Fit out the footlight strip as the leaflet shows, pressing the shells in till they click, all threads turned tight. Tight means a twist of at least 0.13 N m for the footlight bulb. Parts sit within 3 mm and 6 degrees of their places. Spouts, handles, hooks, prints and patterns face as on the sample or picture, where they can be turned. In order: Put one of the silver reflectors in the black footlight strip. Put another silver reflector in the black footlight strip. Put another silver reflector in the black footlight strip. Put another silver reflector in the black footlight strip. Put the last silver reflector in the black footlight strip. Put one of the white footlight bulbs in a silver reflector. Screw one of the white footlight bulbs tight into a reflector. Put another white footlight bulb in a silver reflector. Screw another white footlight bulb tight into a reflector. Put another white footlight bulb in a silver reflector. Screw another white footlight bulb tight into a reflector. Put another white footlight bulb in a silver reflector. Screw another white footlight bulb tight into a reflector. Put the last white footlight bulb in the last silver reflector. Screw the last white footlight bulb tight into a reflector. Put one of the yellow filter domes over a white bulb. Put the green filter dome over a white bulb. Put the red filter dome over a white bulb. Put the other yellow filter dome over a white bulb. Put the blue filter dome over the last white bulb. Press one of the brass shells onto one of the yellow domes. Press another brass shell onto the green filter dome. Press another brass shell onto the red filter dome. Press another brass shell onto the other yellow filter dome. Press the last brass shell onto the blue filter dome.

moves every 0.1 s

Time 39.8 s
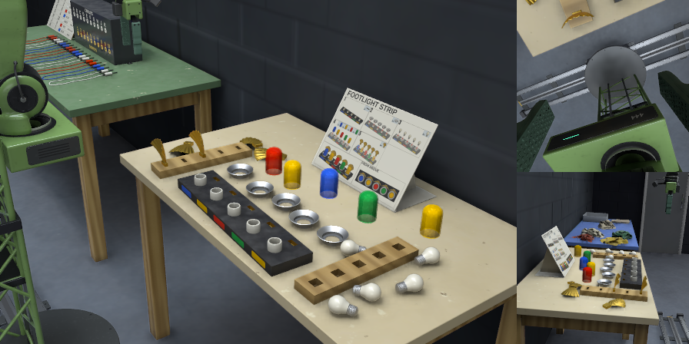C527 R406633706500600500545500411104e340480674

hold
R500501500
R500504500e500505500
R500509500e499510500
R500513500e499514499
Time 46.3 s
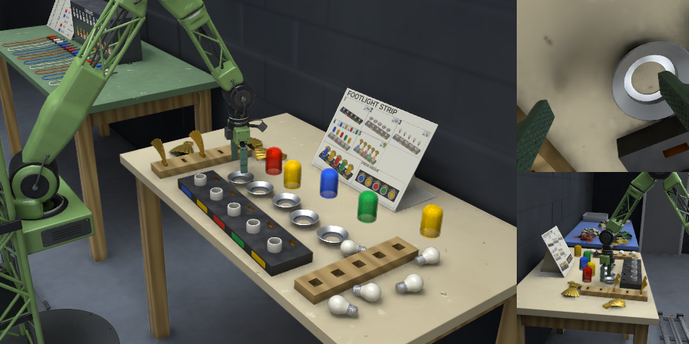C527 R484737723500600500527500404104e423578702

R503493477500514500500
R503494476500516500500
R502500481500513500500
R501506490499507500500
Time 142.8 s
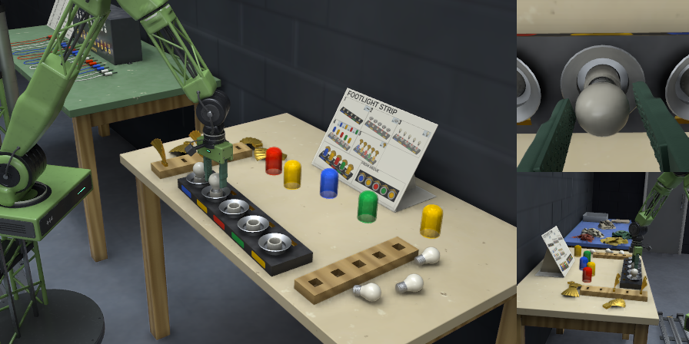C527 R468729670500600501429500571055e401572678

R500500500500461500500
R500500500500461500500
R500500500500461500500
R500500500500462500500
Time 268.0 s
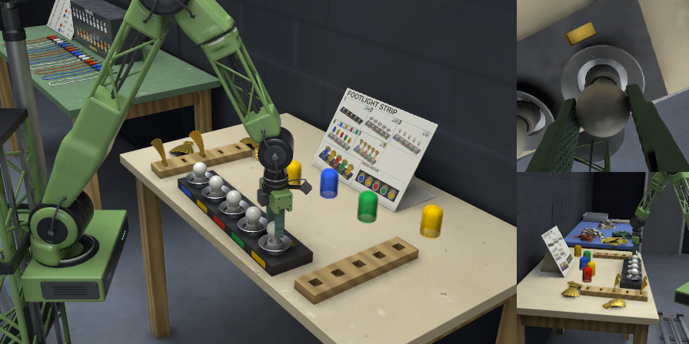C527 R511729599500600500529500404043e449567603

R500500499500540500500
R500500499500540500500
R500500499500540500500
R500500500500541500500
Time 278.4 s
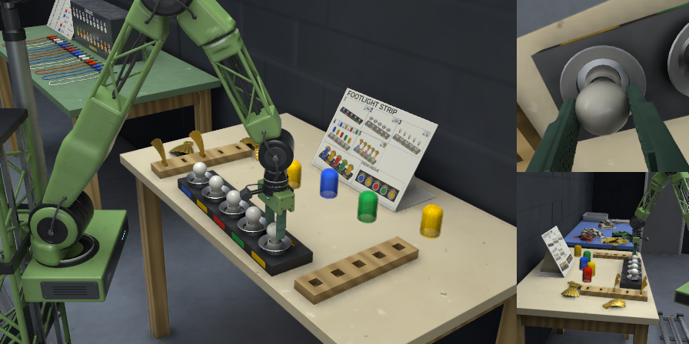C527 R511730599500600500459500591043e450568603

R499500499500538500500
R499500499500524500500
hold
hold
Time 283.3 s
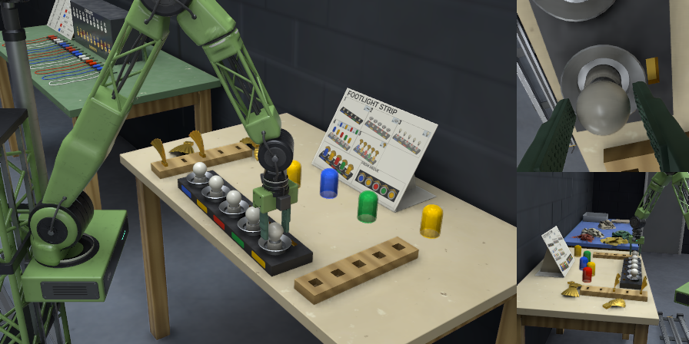C527 R511730599500600500584500555054e450568603

hold
hold
R500500500500502500500
R500500500500516500500
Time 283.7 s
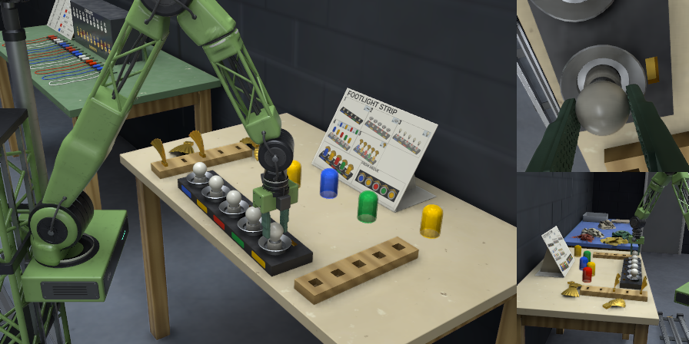C527 R511730599500600500585500553043e450568603

R500500500500532500500
R500500500500539500500
R500500500500540500500
R500500500500540500500
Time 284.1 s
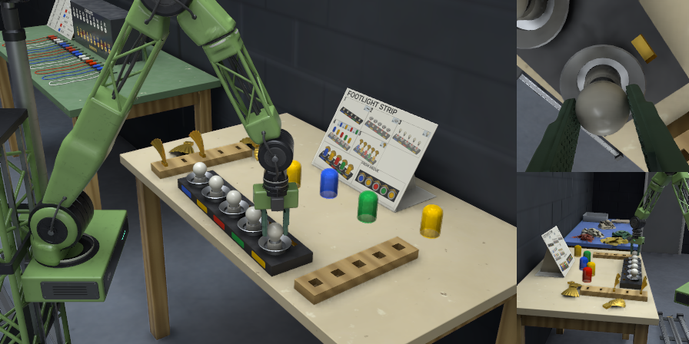C527 R511730599500600500600500502043e450568603

R500500500500540500500
R500500500500540500500
R500500500500539500500
R500500500500539500500
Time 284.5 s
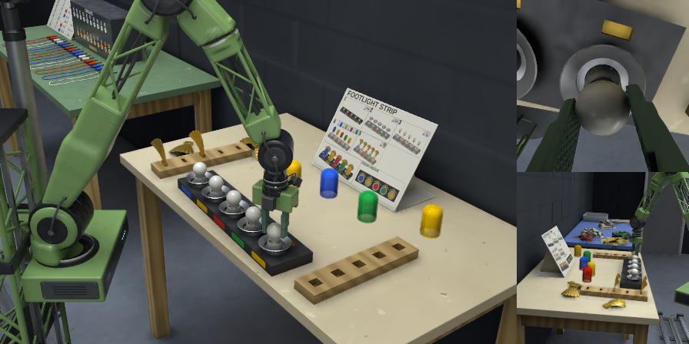C527 R510730599500600500587500451043e450568603

R500500500500540500500
R500500500500540500500
R501500500500540500500
R501500500500540500500
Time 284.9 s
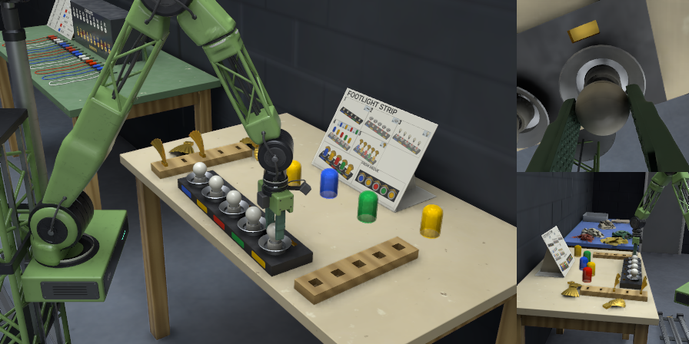C527 R510730599500600500544500410043e450568603

R501500500500540500500
R501500500500539500500
R501500500500539500500
R501500499500540500500
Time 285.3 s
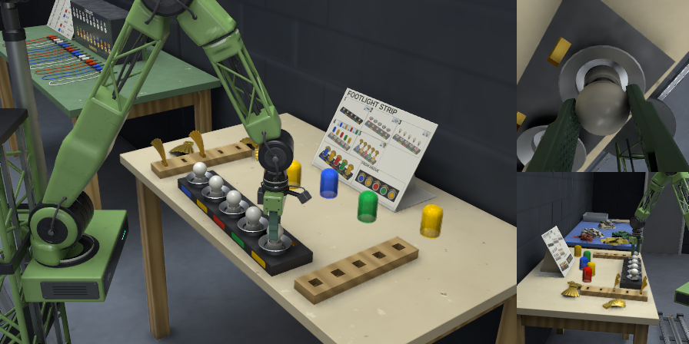C527 R510730599500600500478500403043e451568603

R501500499500540499500
R501500499500540499500
R501500499500540500500
R501500499500540500500
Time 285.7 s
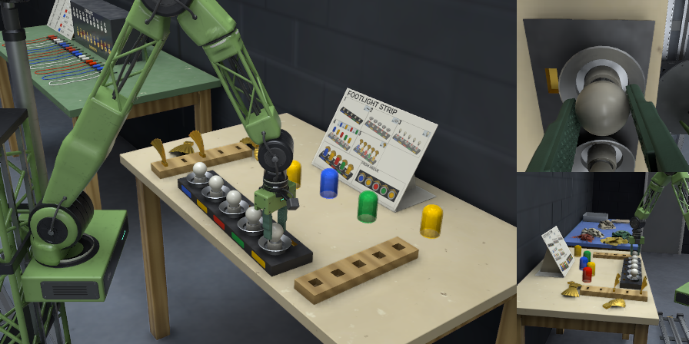C527 R510730599500600500426500433043e451568603

R501500499500539500500
R501500499500539500500
R500500499500540500500
R500500499500540500500
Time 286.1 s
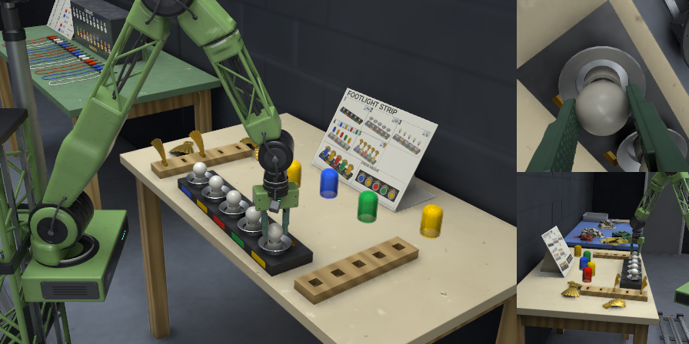C527 R510730599500600501401500488043e451568603

R500500499499540500500
R500500499499540500500
R500500499500540500500
R500500499500539500500
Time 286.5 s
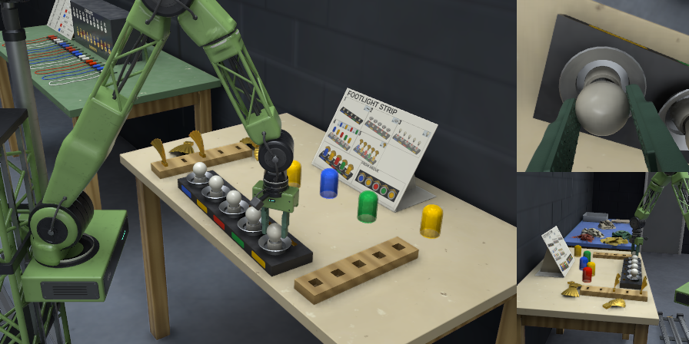C527 R511730599500600500408500540043e451568603

R500500499500539500500
R500500499500540500500
R500500499500540500500
R500500499500540500500
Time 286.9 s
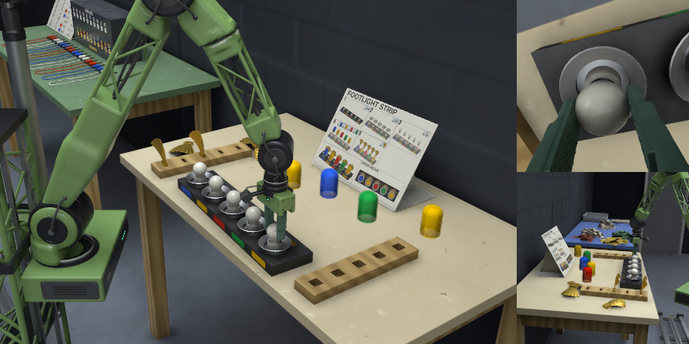C527 R511731599500600500447500585043e451568603

R500500499500537500500
R500500499500523500500
hold
hold
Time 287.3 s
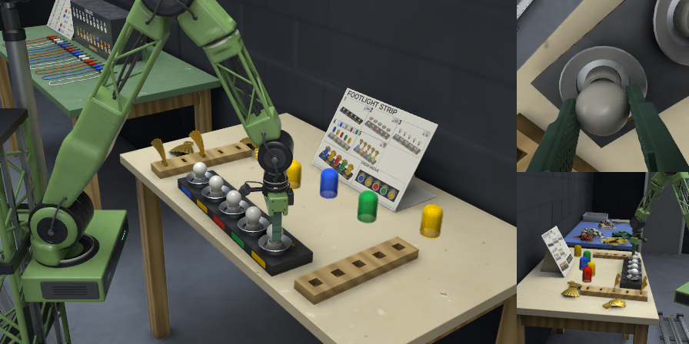C527 R511731599501600500488500599043e451568603

hold
R500500499500499500512
hold
hold
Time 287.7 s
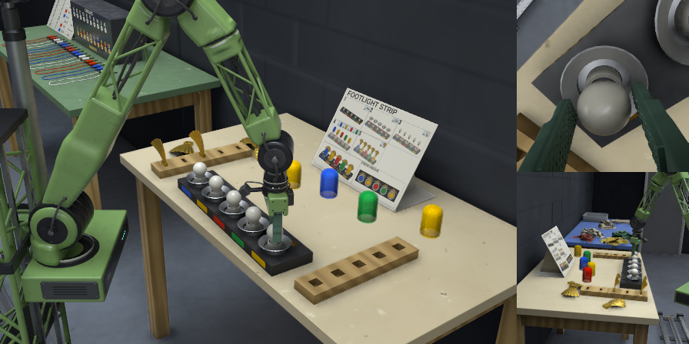C527 R511731598501600500488500599055e451568603

hold
R499500500500491500500
R499500500500476500500
R500500500499465500500
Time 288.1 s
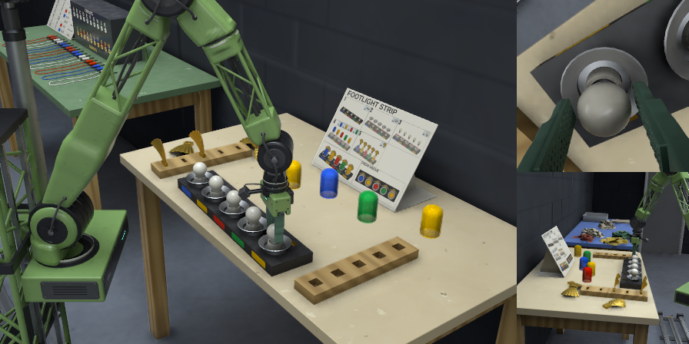C527 R510731598500600500465500593055e451568603

R500500500499462500500
R500500501500462500500
R500500500500462500500
R500500500500462500500
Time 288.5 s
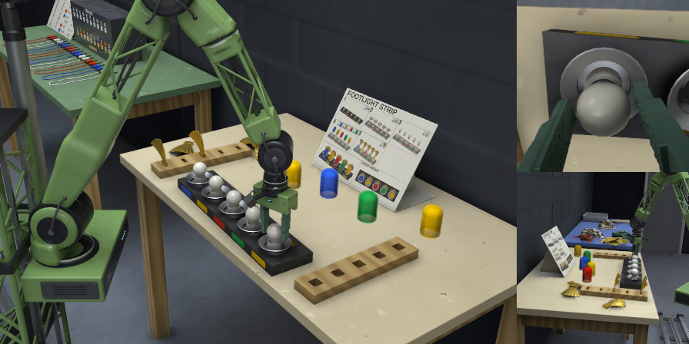C527 R511731599501600500419501558055e451568603

R500500500500462500500
R500500500500462500500
R500500500500462500500
R500500500500462500500
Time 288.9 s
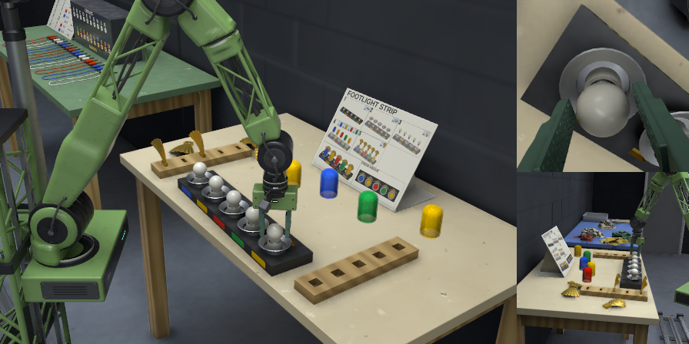C527 R511731599501600500400501504055e451568603

R500500500500461500500
R500500500500461500500
R500500500500462500500
R500500500499462500500
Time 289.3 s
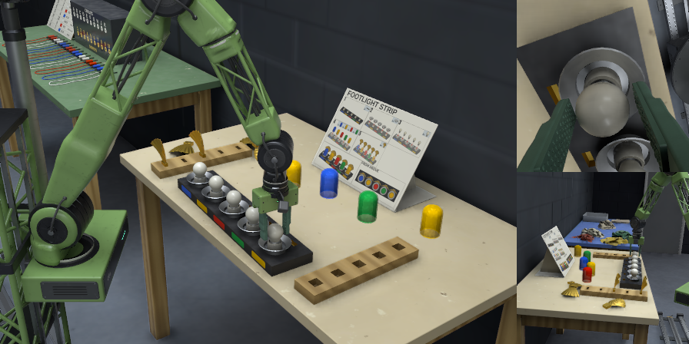C527 R511731599501600500415501448055e451568603

R500500500499462500500
R500500500500462500500
R500500500500462500500
R500500500500462500500
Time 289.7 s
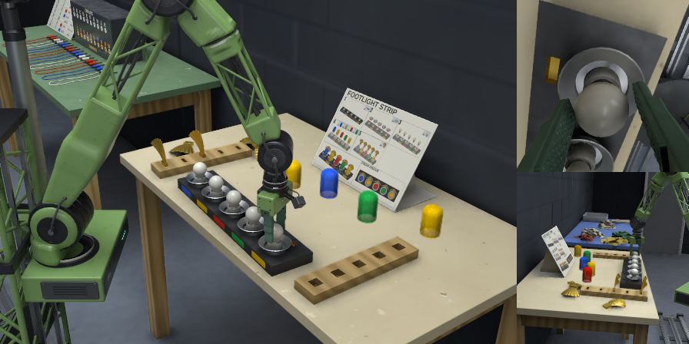C527 R511731599501600500451500413055e451568603

R500500500500462500500
R500500500500462500500
R500500500500462500500
R500500500500462500500
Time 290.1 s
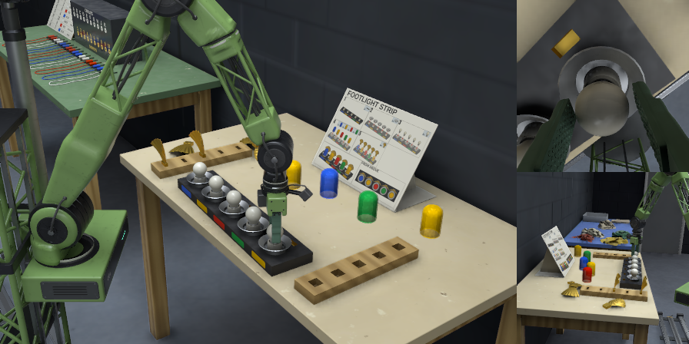C527 R511731599501600500515500401055e451568603

R500500500499462500500
R500500500499462500500
R500500500500462500500
R500500500500462500500
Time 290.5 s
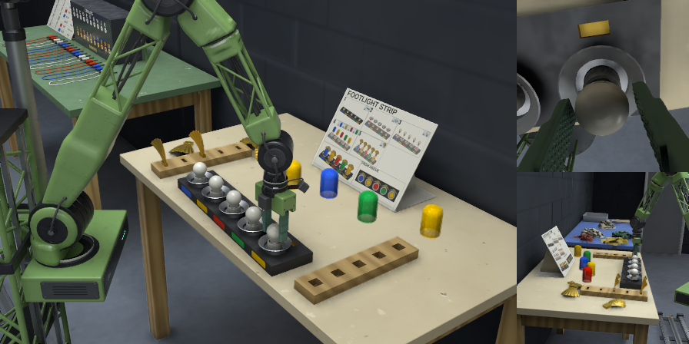C527 R511731599501600500567500425055e451568603

R500500500500461500500
R500500500500461500500
R500500500500462500500
R500500500500462500500
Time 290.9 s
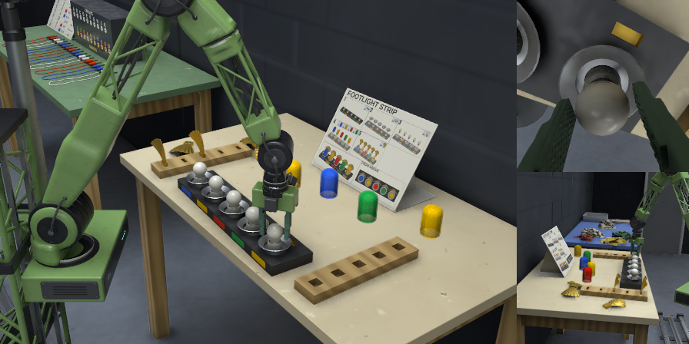C527 R511731599500600500597500475055e451568603

R500500500500462500500
R500500500499462500500
R500500500499462500500
R500500500500471500500
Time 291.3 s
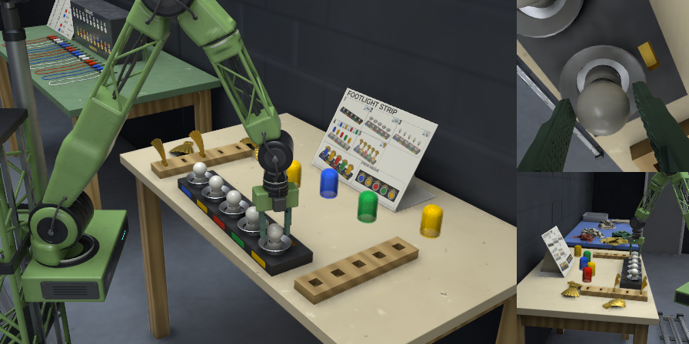C527 R511731599500600500595500531055e451568603

R500500500500486500500
hold
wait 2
R500500500500500500485
hold
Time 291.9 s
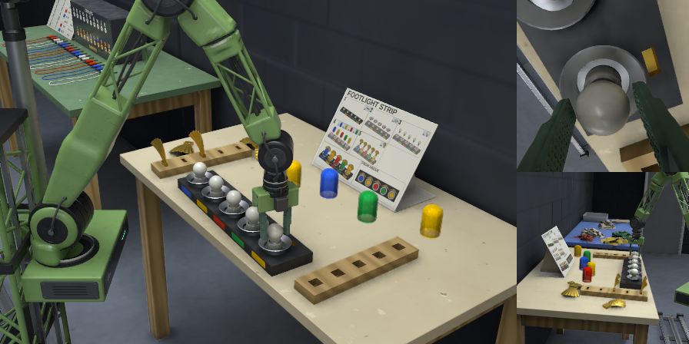C527 R511731599500600500593500538055e451568603

hold
hold
hold
hold
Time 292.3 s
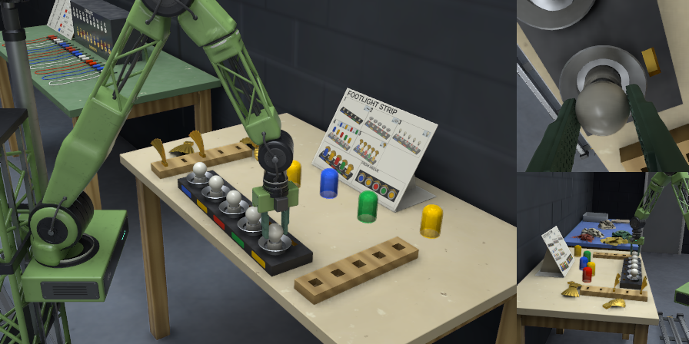C527 R511731599500600500593500538043e451568603

R500500500500510500496
R500500500500526500500
R500500500500537500500
R500500500501540500500
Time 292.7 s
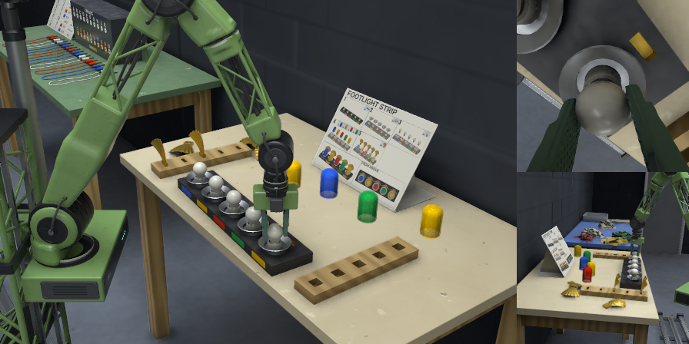C527 R511731599500600500600500497042e451568603

R500500500501540500500
R500500500500540500500
R500500500500540500500
R500500500500541500500
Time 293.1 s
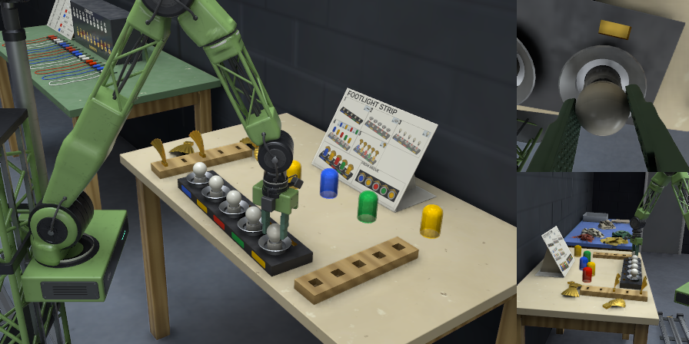C527 R510731599500600500580500440042e451568603

R500500500500541500500
R500500500500540500500
R500500500500540500500
R501500500500541500500
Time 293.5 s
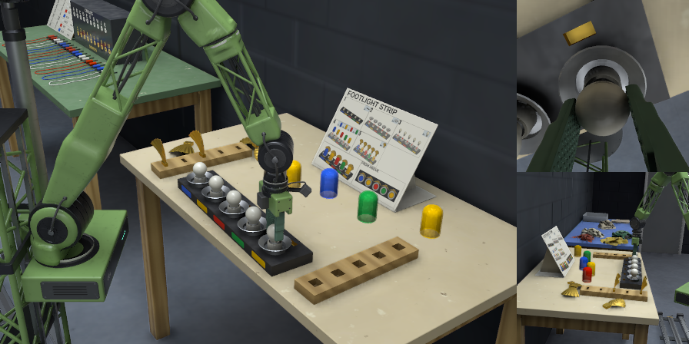C527 R510731599500600500537500407042e451568603

R501500500500541500500
R501500500500540500500
R501500500500540500500
R501500499500540500500
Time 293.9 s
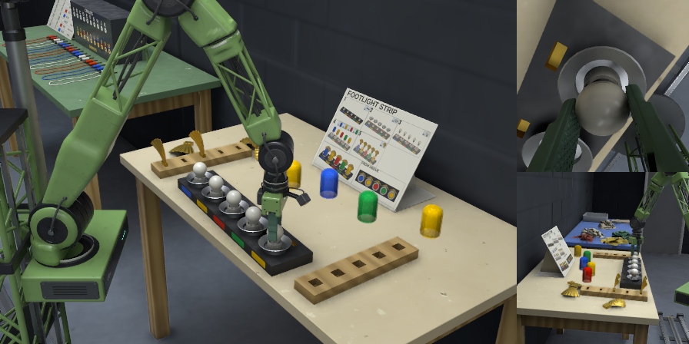C527 R510731599500600500477500403042e451569603

R501500499500541500500
R501500499500541500500
R501500499500540499500
R501500499500540499500
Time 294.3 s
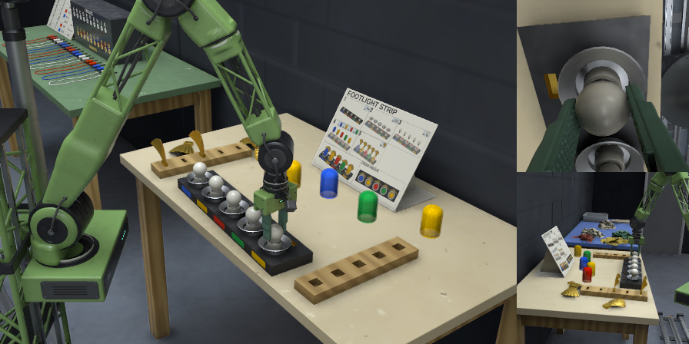C527 R510731599500600500424500435042e451569603

R501500499500540500500
R500500499500541500500
R500500499500541500500
R500500499500540500500
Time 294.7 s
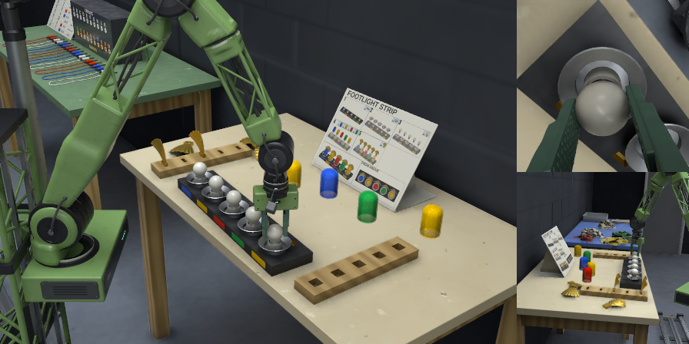C527 R511731599500600500400500491042e451569603

R500500499500540500500
R500500499500540500500
R500500499500541500500
R500500499500541500500
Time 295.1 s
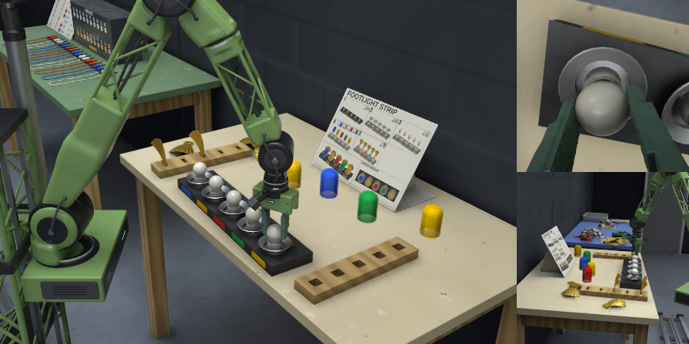C527 R511731599500600500418500557042e451569603

R500500499500540500500
R500500499500540500500
R500500499500541500500
R500500500500543500500
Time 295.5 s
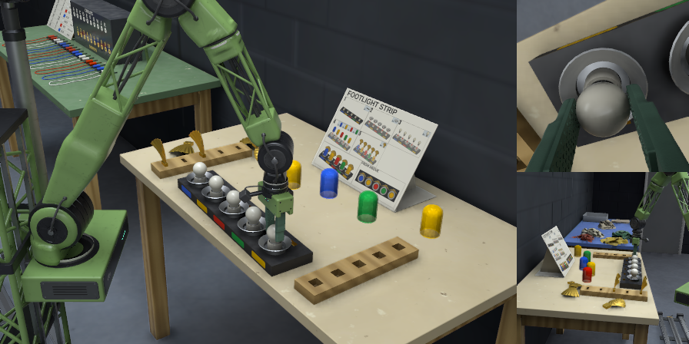C527 R510731599500600501464500593043e451569603

R501500500500534500500
R500500499500517500500
R500500499
hold
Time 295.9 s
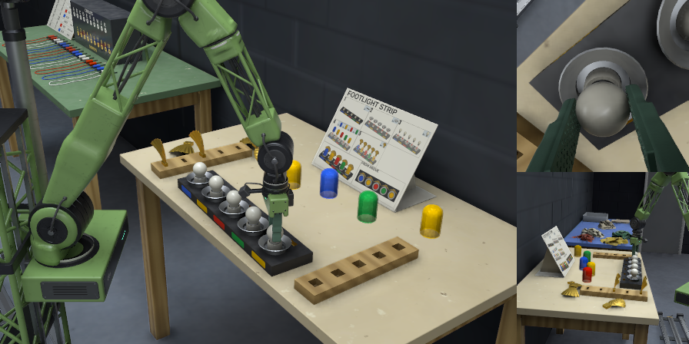C527 R511731599500600501485499599042e451569603

hold
R500500499499501500515
hold
R500500500
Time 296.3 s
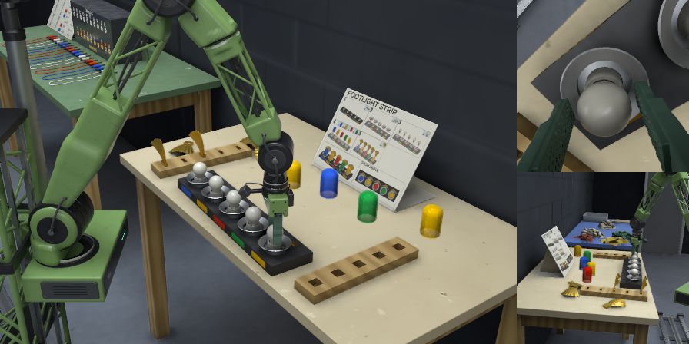C527 R511731598500600500486500599057e451569603

hold
hold
hold
R500487500500500500518
R501476500
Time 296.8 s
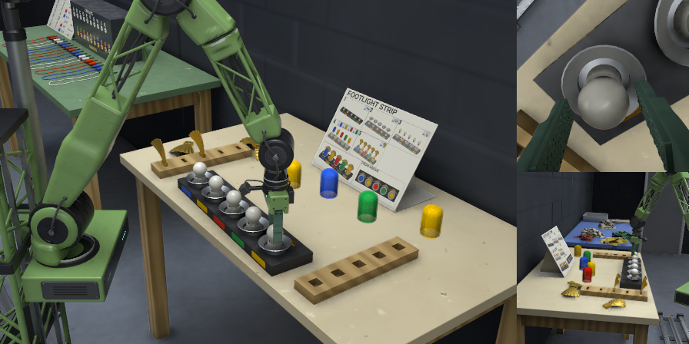C527 R511728599500600500486500599064e450568603

R503475501
R512482503
R528488508500499500500
R545493514500498500500
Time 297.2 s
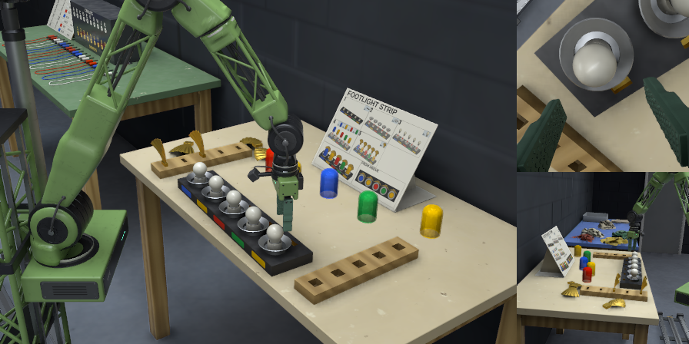C527 R517720600501600500485500599075e446566604

R557498517500497500500
R562498518500497500500
R564500519500497500500
R564501518500497500500
